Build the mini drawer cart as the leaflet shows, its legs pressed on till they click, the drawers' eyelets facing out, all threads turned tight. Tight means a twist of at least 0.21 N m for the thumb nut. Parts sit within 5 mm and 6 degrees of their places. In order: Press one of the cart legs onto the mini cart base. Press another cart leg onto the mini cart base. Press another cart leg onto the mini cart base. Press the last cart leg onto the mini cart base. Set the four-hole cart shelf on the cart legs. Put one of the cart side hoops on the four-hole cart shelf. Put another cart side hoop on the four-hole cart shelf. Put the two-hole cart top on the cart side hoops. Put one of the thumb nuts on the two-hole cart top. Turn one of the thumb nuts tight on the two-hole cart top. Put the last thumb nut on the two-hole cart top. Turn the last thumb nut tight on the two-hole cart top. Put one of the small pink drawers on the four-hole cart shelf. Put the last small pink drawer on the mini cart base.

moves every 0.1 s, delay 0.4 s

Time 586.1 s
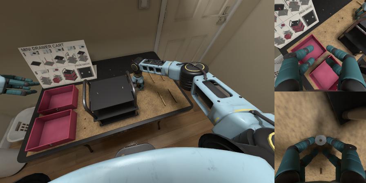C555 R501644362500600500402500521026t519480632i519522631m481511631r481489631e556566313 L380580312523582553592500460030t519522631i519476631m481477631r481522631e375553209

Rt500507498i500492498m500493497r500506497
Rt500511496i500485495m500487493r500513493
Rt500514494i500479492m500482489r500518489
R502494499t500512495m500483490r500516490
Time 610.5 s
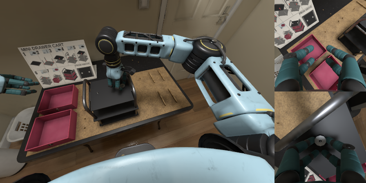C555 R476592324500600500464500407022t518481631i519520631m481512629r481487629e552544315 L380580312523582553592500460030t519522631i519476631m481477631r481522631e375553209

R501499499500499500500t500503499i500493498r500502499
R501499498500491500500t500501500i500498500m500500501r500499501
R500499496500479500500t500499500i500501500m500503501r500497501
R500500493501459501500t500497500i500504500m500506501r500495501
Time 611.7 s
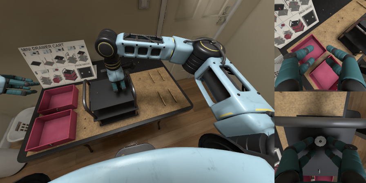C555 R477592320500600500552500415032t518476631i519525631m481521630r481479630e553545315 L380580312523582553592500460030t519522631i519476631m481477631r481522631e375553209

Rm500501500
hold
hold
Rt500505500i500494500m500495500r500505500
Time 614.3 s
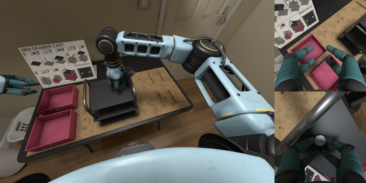C555 R477592324500600500460500408022t519481631i519519631m481508627r481492627e552544315 L380580312523582553592500460030t519522631i519476631m481477631r481522631e375553209

R500500496500479500500t500499500i500501500
R500500493500459500500t500497500i500503500m500500499r500500499
R500500490500442500500t500495500i500505500m500503500r500497500e499502500
R502500488500430501500t500495500m500510502r500490502e503499500
R504499487500425501500t500498500m500511503r500489503
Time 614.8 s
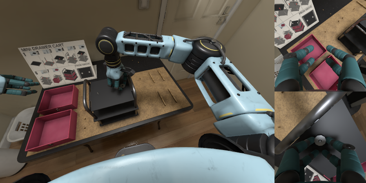C555 R476592324500600500467500406024t519480631i519520631m481511628r481490628e552544315 L380580312523582553592500460030t519522631i519476631m481477631r481522631e375553209

R507499488500423500500m500510503r500490503
R508499489500426500500m500507502r500493502
R507500493500445500500
R505500495500468500500r500497500
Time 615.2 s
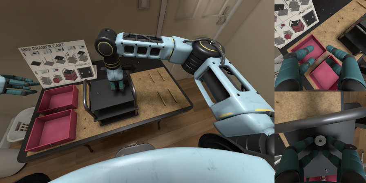C555 R476592321500600500533500406033t519475631i519524631m481517629r481483629e553544315 L380580312523582553592500460030t519522631i519476631m481477631r481522631e375553209

Rr500498500
hold
hold
Rm500501500
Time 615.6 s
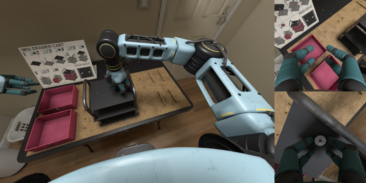C555 R478592319500600500584500446033t519476631i519525632m481523631r481477631e555546315 L380580312523582553592500460030t519522631i519476631m481477631r481522631e375553209

Rt500505500i500494499m500496500r500505500
hold
Rt500505500i500494500
Rt500502500i500497500
Rt500506498i500490497m500491497r500509497
Rt500511496i500483493m500484494r500516494
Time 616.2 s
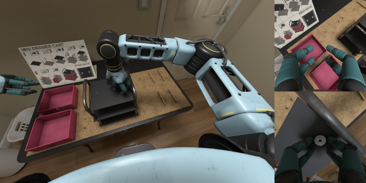C555 R478592318500600500586500449029t519478631i519523631m481523631r481477631e555546315 L380580312523582553592500460030t519522631i519476631m481477631r481522631e375553209

R501500500500503500500t500513495i500480492m500483493r500517493
R498499502500520500500t500513495i500480492m500487495r500513495
R496499504500541500500t500512496i500482493m500495498r500505498e494495499
R495499507500559500500t500510497i500484494m500499500r500501500
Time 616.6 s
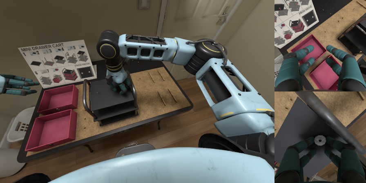C555 R478592318500600500586500449023t519481631i519520631m481514629r481486629e555546315 L380580312523582553592500460030t519522631i519476631m481477631r481522631e375553209

R495499509500569500500t500508498i500486496m500501501r500499501
R497499511501574500500t500507498i500488496m500502501r500498501
R499499511501575500500t500506499i500490497m500503502r500496502
R501499510501567500500t500505499i500491498m500505502r500495502e497498500
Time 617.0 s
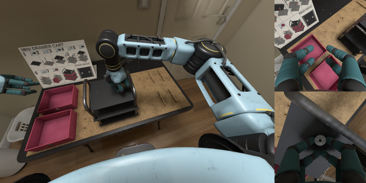C555 R477592320500600500565500424022t518481630i519519631m481507626r481494626e553544315 L380580312523582553592500460030t519522631i519476631m481477631r481522631e375553209

R502499508500556501500t500504499i500493498m500505502r500495502e501496500
R503499505500537501500i500494499m500506502r500495502
Rt500503499i500495498r500495501
R502500500500508500500i500496499m500504501r500496501
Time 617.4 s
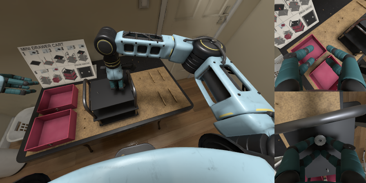C555 R476591323500600500491500400023t518481631i519520631m481509628r481490628e552544314 L380579312523582553592500460030t519522631i519476631m481477631r481522631e375553209

Ri500495498
Rt501504499i500494498m500501500r500501500
R501499499m500499500r500501500
R501499499500499500500t500503499i500495499
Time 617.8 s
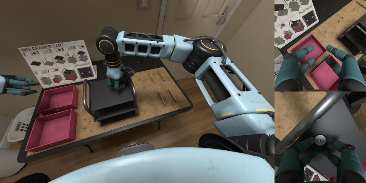C555 R476592325499600500461500408024t518480631i519520631m481515630r481485630e553544315 L380580312523582553592500460030t519522631i519476631m481477631r481522631e375553209

R501499498500490500500t500501500i500498500m500499500
R500499496500479500500t499499500i500501500m500502500r500498500
R500500492500460500500t500497500i500503500m500504500r500495500
R501500489501443500500t500495500i500504500m500506500r500494500
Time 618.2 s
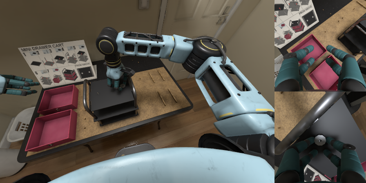C555 R476592325500600500460500408023t519480631i519520631m481515630r481485630e553544314 L380580312523582553592500460030t519522631i519476631m481477631r481522631e375553209

R502500488501430500500t500496500m500505500r500494500e501501500
R504499487500424500500t500498500m500505501r500495501
R507499488500422500500m500504501r500496501
R508499489500426500500r500497501
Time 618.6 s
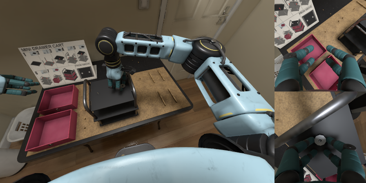C555 R476592323500600500494500400029t518478631i519523631m481518630r481482630e552545315 L380580312523582553592500460030t519522631i519476631m481477631r481522631e375553209

R507500493500446500500m500502501
R505500496500468500500
Rm500501500
Rr500499500 L501499499
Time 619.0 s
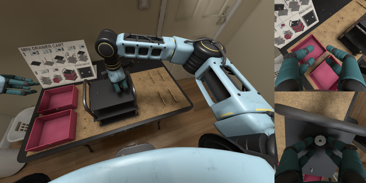C555 R478592319500600500569500427033t518475631i519525631m481523631r481477631e554545315 L380580312523582553592500460030t519522631i519476631m481477631r481522631e375553209

hold
hold
Rt500505500i500494500m500495500r500505500
Rr500505500
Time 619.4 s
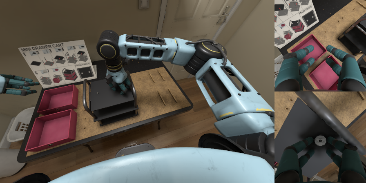C555 R478592319500600500586500449033t518475631i519525631m481524631r481476631e555546315 L380580312523582553592500460030t519522631i519476631m481477631r481522631e375553209

Rt500505500
Ri500496499
Rt500506498i500489496m500492497r500508497
Rt500510496i500482493m500485494r500515494
R501500499500504500500t500511496i500481493m500485494r500515494
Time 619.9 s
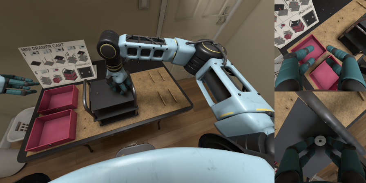C555 R478592319500600500586500449025t518479631i519521632m481520631r481480631e555546315 L380580312523582553592500460030t519522631i519476631m481477631r481522631e375553209

R498499501500521500500t500512496i500481493m500488496r500512496e497495499
R496499504500541500500i500481493m500494498r500506498 Le500499501
R495499506500559500500t500510497i500484494m500499500r500501500
R495499509500569500500t501507498i500488496m500502501r500498501
R497499510500574500500t501505498i500491497m500505502r500495502
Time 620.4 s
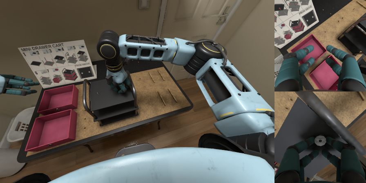C555 R478592319500600500585500447022t518481631i519519631m481507626r481493626e554546315 L380580312523582553592500460030t519522631i519476631m481477631r481522631e375554209

R499499511500574500500t500504499i500493498m500506503r500494503
R501499510500567500500t500503500i500494499m500507503r500493503
R502499508501556500500t500504499i500493498m500504501r500496501
R502499505501537500500
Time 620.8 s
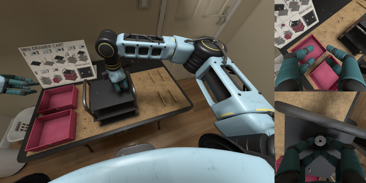C555 R477593321500600500540500408022t518481631i519519631m481507627r481492627e553544315 L380580312523582553592500460030t519522631i519476631m481477631r481522631e375554209

Ri500494498m500502500r500498500
R502499500500508500500t500503500i500495499
Rt500505499i500492498m500499500r500501500
R501499499t500507498i500490497m500496499r500504499
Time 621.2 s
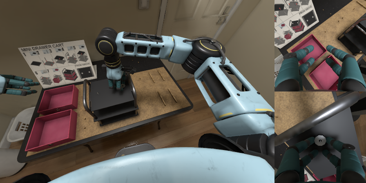C555 R476592324500600500471500404022t518481631i519519631m481514629r481486629e552544315 L380580312523582553592500460030t519522631i519476631m481477631r481522631e375554209

Rt500506498
R501500499500498501500t500504499i500494498m500499500r500501500
R501500498500490501500t500501500i500498500m500502501r500498501
R500500496500479500500t500498500i500501500m500504501r500496501
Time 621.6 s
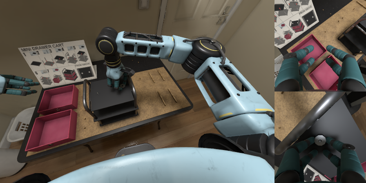C555 R477592325500600500460500408022t518481631i519519631m481514629r481486629e552544315 L380580312523582553592500460030t519522631i519476631m481477631r481522631e375554209

R500500492500460500500t500496500i500503500m500506501r500494501e497500500
R500500489500443500500t500495500i500505500m500507500r500493500e498501500
R502500488500430500500t500496500e501500500
R505499487500425500500m500504500r500496500e503501500
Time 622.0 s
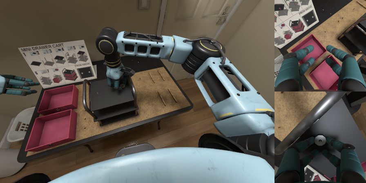C555 R476592324500600500465500406023t518481631i519520632m481512629r481487629e552545315 L380580312523582553592500460030t519522631i519476631m481477631r481522631e375554209

R507499488500423500500m500504501r500496501e507501500
R508499489500426500500m500504501r500496501
R507499493500445500500m500504501
R505499496500468500500
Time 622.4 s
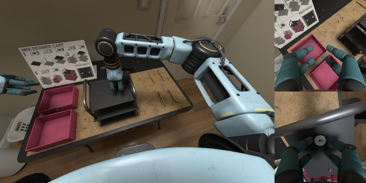C555 R476593322500600500523500403032t518475631i519524632m481519630r481481629e553545315 L380580312523582553592500460030t519522631i519476631m481477631r481522631e375554209

R503500498r500498501
hold
Rt500501500
Ri500500499
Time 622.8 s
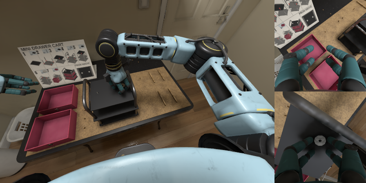C555 R478592319500600500582500443034t518475631i519525632m481523630r481477630e554544315 L380580312523582553592500460030t519522631i519476631m481477631r481522631e375553209

Rt500506500i500494500m500496501r500505500
hold
Rt500505500i500495500m500496500r500505500
Rt500503499i500496499m500496499r500504499
R501499500500503501500t500507498i500491497m500491497r500509497
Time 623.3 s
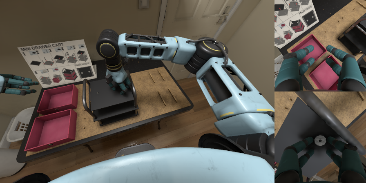C555 R478592318500600500586500449033t518476631i519525631m481524631r481475631e555545315 L380580312523582553592500460030t519522631i519476631m481477631r481522631e375553209

R498499501500520501500t500510496i500485494m500486495r500514495
R496499504500540500500t500509497i500486495m500489496r500511496
R495499506500559500500i500487496m500493498r500507498
R495499509500569500500t500506499i500490497m500500501r500500501e493495499
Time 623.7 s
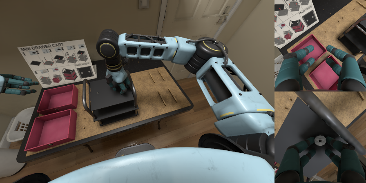C555 R478592319500600500586500449023t518481631i519520631m481519631r481481631e555545315 L380580312523582553592500460030t519522631i519476631m481477631r481522631e375553209

R497499510500574500500t500504499i500492498m500504502r500496502
R499499511500575500500t500503499i500494498m500506502r500494502
R501499510500568500500t500503499i500495499m500506502r500494502
R502499508500556500500t500503500i500496499m500505502r500495502
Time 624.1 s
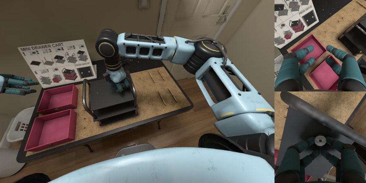C555 R477592320500600500557500418021t518482631i519519631m481508627r481492627e553545315 L380580312523582553592500460030t519522631i519476631m481477631r481522631e375553209

R502499505501537500500t500502499i500497499m500504501r500496501
Rt500502500m500503501r500497501
Ri500497499m500503500
R501499499500503500500r500498501
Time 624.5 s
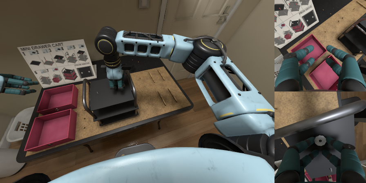C555 R476591323500600500483500401022t518481631i519520631m481513629r481487629e552543314 L380579312523582553592500460030t519522631i519476631m481477631r481522631e375553209

Rm500501500
Ri500497499
Rm500501500r500499500
R501499499500498500500t500501500i500498500
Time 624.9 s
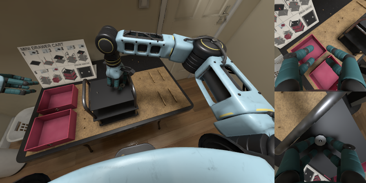C555 R476591325500600500460500408023t518481631i519520631m481517630r481484630e552543315 L380579312523582553592500460030t519522631i519476631m481477631r481522631e375553209

R501500498500490500500i500499500m500501500
R501500496500478500500t500499500i500501500
R500500493500459500500t500497500i500503500m500503500r500497500
R501500490500442500500t500494500i500505500m500505500r500495500
R502499488500431500500r500494500e502501500
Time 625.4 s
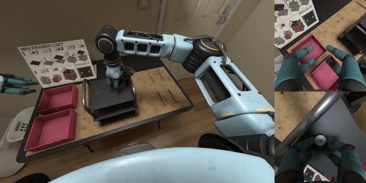C555 R476591324500600500461500408023t518481632i519520631m481518630r481482631e552543314 L380579312523582553592500460030t519522631i519476631m481477631r481522631e375553209

R504500487500425500500t500497499i500502499r500495500e504500500
R507499488500423500500m500502500
R508500489500426500500
R507499493500445500500m500501501
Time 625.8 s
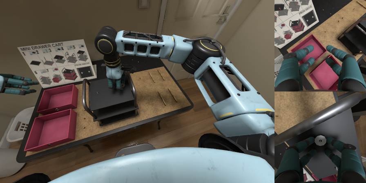C555 R476591323500600500504500400030t518477632i519524632m481521630r481479631e552545315 L380579312523582553592500460030t519522631i519476631m481477631r481522631e375553209

hold
hold
hold
hold
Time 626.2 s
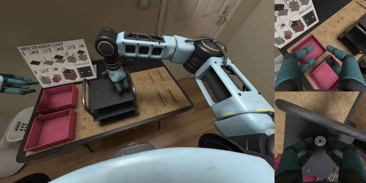C555 R478591319500600500575500434033t518475631i519525631m481524630r481476631e554545315 L380579312523582553592500460030t519522631i519476631m481477631r481522631e375553209

hold
Rt500504500i500496500m500495500r500505500
hold
Rt500504500m500495500
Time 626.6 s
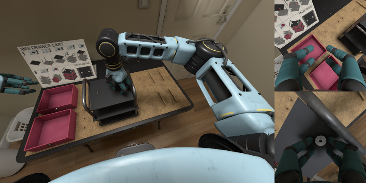C555 R478591319500600500586500449033t518475631i519525631m481524631r481476631e554545315 L380579312523582553592500460030t519522631i519476631m481477631r481522631e375553209

Rt500504500i500496500r500503500
Rt500503499i500495499m500494498r500505499
Rt500508497i500487496m500487495r500513495
Rt500512495i500480492m500480491r500520492
Rt500513495i500479491m500482492r500518492
R501499499500503501500t501513495i500478491m500487494r500513494
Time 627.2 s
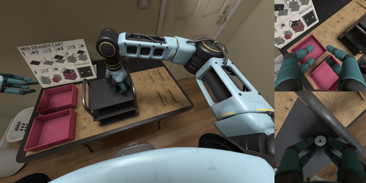C555 R478591319500600500586500449025t518480631i519521631m481519631r481481631e554545315 L380579312523582553592500460030t519522631i519476631m481477631r481522631e375553209

R499499501500520501500t501512496i500480492m500492497r500507497
R496499503500540500500t500511497i500481493m500494498r500506498
R495499506500559500500t500510497i500483494m500495498r500505498e493495499
R495499509500569500500t500509498i500484495m500497499r500504499
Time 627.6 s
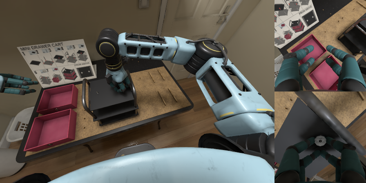C555 R478591319500600500586500449021t518482630i519519630m481506626r481494626e554545315 L380579312523582553592500460030t519522631i519476631m481477631r481522631e375553209

R497499510500574500500t500508498i500487496m500499500r500501500
R499499511500575500500t500506499i500489497m500501501r500499501
R501500510500568500500t500504499i500492498m500503502r500497501
R502500508500556500500t500503500i500494499m500505502r500495502e499497500
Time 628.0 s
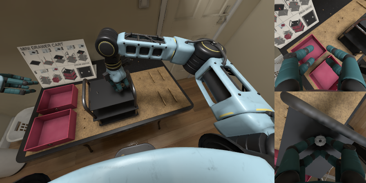C555 R477591320500600500557500418021t518482630i519519630m481506627r481493627e553544315 L380579312523582553592500460030t519522631i519476631m481477631r481522631e375553209

R502500505500537500500t500502500i500495499m500506502r500494502
Ri500496499m500506502r500494502
Rt500501499i500497499
Rm500504501r500497501
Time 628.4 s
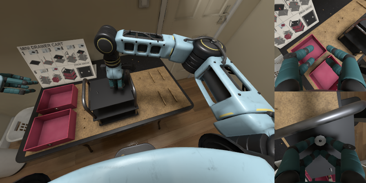C555 R476591323500600500483500401022t518481631i519520631m481507628r481491628e552544315 L380578312523582553592500460030t519522631i519476631m481477631r481522631e375553209

Rt500501500i500498500r500497501
Rt500502500i501496499m500500499r500499500
R501499499501499500500t500503499m500498499r500502499
R501500498501491500500t500501500i500498500m500499500r500501500
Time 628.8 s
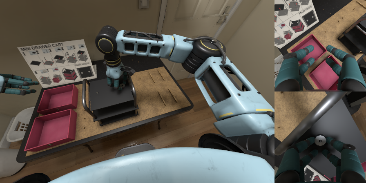C555 R476592325500600500460500408023t518480631i519520631m481513630r481486630e552544315 L380579312523582553592500460030t519522631i519476631m481477631r481522631e375553209

R500500496500479500500t500499500i500501500m500501501r500499500
R500500493500459500500t500496500i500503500m500504501r500496500
R500500490500442500500t500495499i500505499m500505500r500495500
R502500488500430500500t500496500i500504500m500506500r500494500e502501500
R504500487500425500500t500498500i500502500m500507500r500494501e505500500
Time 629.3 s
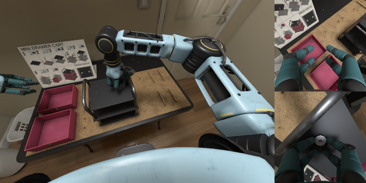C555 R476592324500600500464500407024t518481631i519521631m481514630r481485630e552544315 L380579312523582553592500460030t519522631i519476631m481477631r481522631e375553209

R507499487500423500500m500506501
R508499489500426500500r500497501
R507499493500445500500
R505500496r500498500
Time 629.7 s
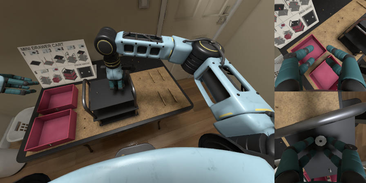C555 R476592322500600500524500403032t518476631i519525631m481519630r481480630e553544315 L380579312523582553592500460030t519522631i519476631m481477631r481522631e375553209

Rm500501500
Rr500499500
hold
hold
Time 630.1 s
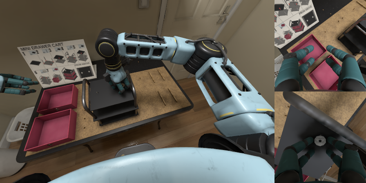C555 R478591319500600500582500443033t518476631i519525631m481523631r481477631e554545315 L380579312523582553592500460030t519522631i519476631m481477631r481522631e375553209

Rt500504500i500495500m500495500r500505500
hold
Rt500504500i500495500m500495500r500505500
Rt500501500i500497499
Rt500504498i500491497m500492497r500508497
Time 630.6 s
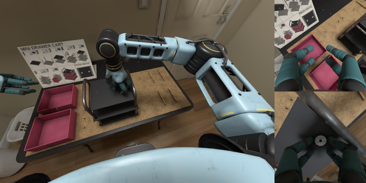C555 R478591319500600500586500449032t518476631i519524631m481524631r481476631e555545315 L380579312523582553592500460030t519522631i519476631m481477631r481522631e375553209

Rt500506498i500489496m500491497r500509497
R501499499500503500500
R499499501500520500500t500506499i500488497m500494498r500506498
R496499504500540501500t500507499m500496499r500504499
R495499507500559501500i500487496m500496499r500504499e494495499
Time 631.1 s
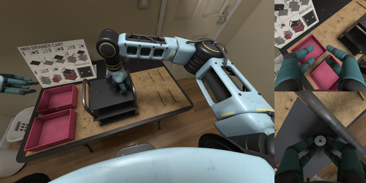C555 R478591319500600500586500449024t518480630i519520631m481517630r481483630e554545315 L380579312523582553592500460030t519522631i519476631m481477631r481522631e375553209

R495499509500569500500t500509497i500486495m500496498r500504498
R497499510500574500500t500508497m500497499r500503499
R499499511500575500500t500507498i500487496m500499500r500501500
R501499510500567500500t500506498i500488496m500501501r500499501
